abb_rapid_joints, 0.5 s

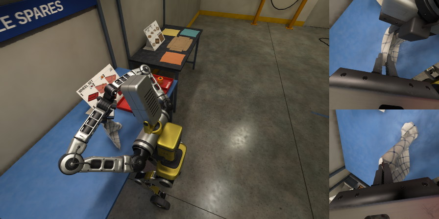R joints 128 27 -96 106 -68 71 130, 407 3 222, 31 31 -90, -69 -57 -44, 3. L joints 130 34 -80 117 -71 95 33, 348 74 269, 44 -10 -89, -74 -61 -29, 11. Torso joints 312. Base. Camera -219 475 1005, 25 -63 -74, -93 -37 0
T_ROB_R: MoveAbsJ [128.4,27.0,-95.6,105.8,-68.4,70.7,130.0], vmax, fine, tool0;
T_ROB_R: g_MoveTo 2.8;
T_ROB_L: MoveAbsJ [130.3,34.4,-80.2,116.6,-70.6,94.7,33.0], vmax, fine, tool0;
T_ROB_L: g_MoveTo 10.7;
Set_torso [311.6];
Set_base [0.0,0.0,0.0];

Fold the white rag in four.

T_ROB_R: MoveAbsJ [123.3,21.1,-98.6,99.5,-71.7,67.9,128.4], vmax, fine, tool0;
T_ROB_R: g_MoveTo 2.5;
T_ROB_L: MoveAbsJ [124.3,39.9,-82.9,118.0,-75.3,92.1,28.1], vmax, fine, tool0;
T_ROB_L: g_MoveTo 5.5;
Set_base [0.1,0.0,0.0];
